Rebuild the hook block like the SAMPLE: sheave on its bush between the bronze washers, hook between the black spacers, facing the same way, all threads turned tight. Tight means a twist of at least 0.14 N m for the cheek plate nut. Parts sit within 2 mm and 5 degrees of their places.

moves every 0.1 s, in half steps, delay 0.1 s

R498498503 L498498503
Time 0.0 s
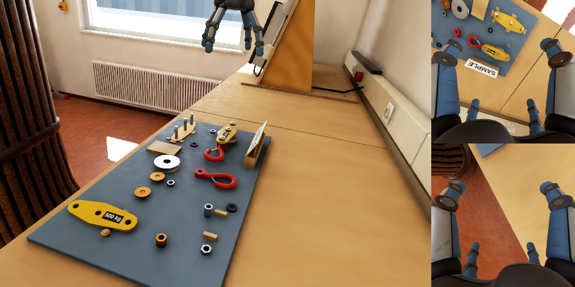C528 R399541298501600499502499400195t500390679i609500679m500609679r391500679e455470384 L513528476500600496422503562195t500610679i610500679m500390679r390500679e469465573

B500497500
B500488500
B500475500
B501464500
L494498484 B501456500
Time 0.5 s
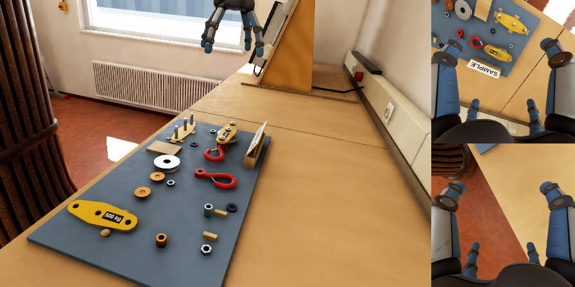C528 R398540292501600499502499400195t500390679i609500679m500609679r391500679e454470379 L513528471500600496422503562195t500610679i610500679m500390679r390500679e468465568

B501450499
B501446500
B501447500
B501451500
B501457500
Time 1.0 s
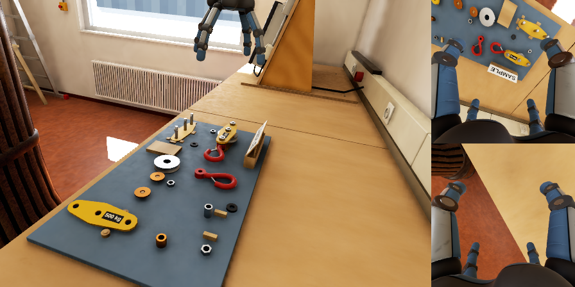C528 R394541262501600500502500400195t500390679i609500679m500609679r391500679e450470352 L508528440500600497422502562195t500610679i610500679m500390679r390500679e464465541

B500465500
B500475500
B500487500
hold
hold
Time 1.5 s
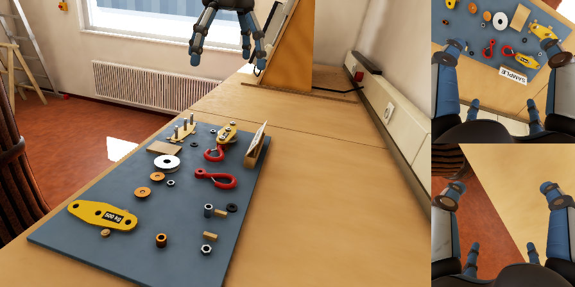C528 R392541248501600500502500400195t500390679i609500679m500609679r391500679e448470336 L506528426500600497422502562195t500610679i610500679m500390679r390500679e462465525

hold
R497500498
hold
hold
hold
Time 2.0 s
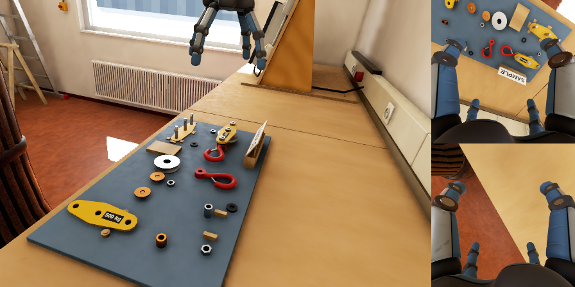C528 R392541249501600499502499400195t500390679i609500679m500609679r391500679e448470335 L507528427500600496422502562195t500610679i610500679m500390679r390500679e462465524

hold
hold
hold
L498512489500498500500t500494500i494500500m500506500r506500500
L499528467t500489500i489500500m500511500r511500500
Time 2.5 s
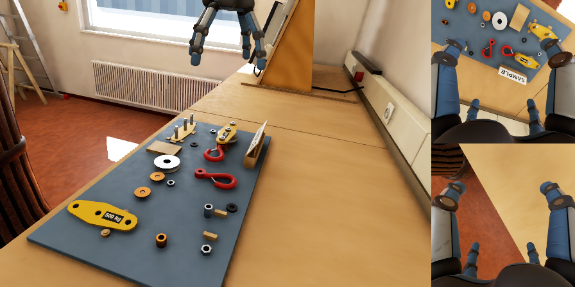C528 R392541249501600499502499400195t500390679i609500679m500609679r391500679e448470335 L507529427500600496421502562195t500610679i610500679m500390679r390500679e462465524

L500546448500496500500t500488500i488500500m500512500r512500500
L500558434500494500500t500491500i489500500m500511500r511500500
L500566427501492498500t500494500i489500500m500511500r511500500
L500568424501492498500t500495500i489500500m500511500r511500500
L498568423501492498500t500495500i489500500m500511500r511500500
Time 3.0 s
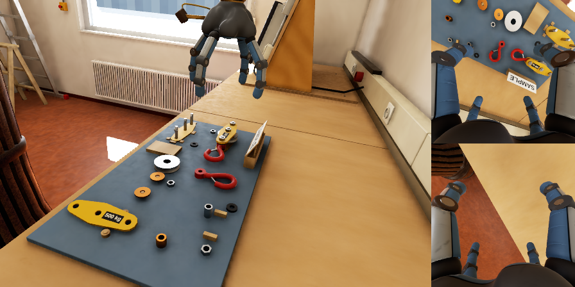C528 R392541248501600499502499400195t500390679i609500679m500609679r391500679e448470335 L507544410500600498418501558167t500594679i592500679m500408679r408500679e467472511

L495566421498492499500t500493500i489500500m500511500r511500500
L494562418498492499500t500492500i489500500m500511500r511500500
L491560415501492498500t500492500i489500500m500512500r512500500
L489556414501492498500t500491500i488500500m500512500r512500500
L486554412500492497500t500491500i488500500m500512500r512500500
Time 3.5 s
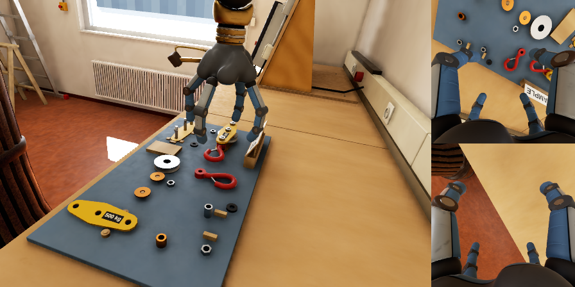C528 R392541248501600499502499400195t500390679i609500679m500609679r391500679e448470335 L506562386499600499414500551139t500584679i576500679m500425679r425500679e471482488

L488554413500492497500t500491500i488500500m500512500r512500500
L487556418500492500500t500491500i488500500m500512500r512500500
L489564439500494500500t500491500i488500500m500512500r512500500
L492568463500496497500t500489500i488500500m500512500r512500500
L494554484t500488500i488500500m500512500r512500500
